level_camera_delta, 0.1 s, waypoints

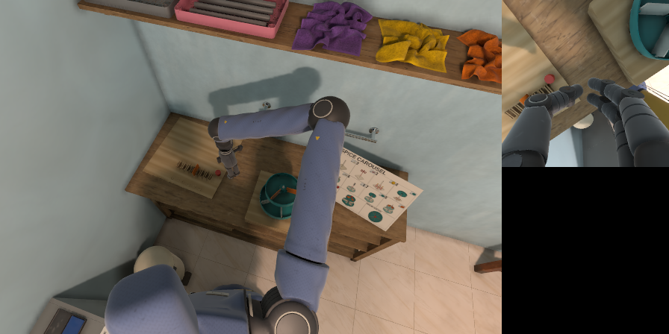R -106 1172 612, 4 100 -7, 52 -8 -85, 7, tips 0 -15 177, 15 13 178, -15 14 178. Base. Camera 1371, 0 88 48, 100 0 0

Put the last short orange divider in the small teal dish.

R431538526501478501499t500500501i500500500m500500500 B500500500
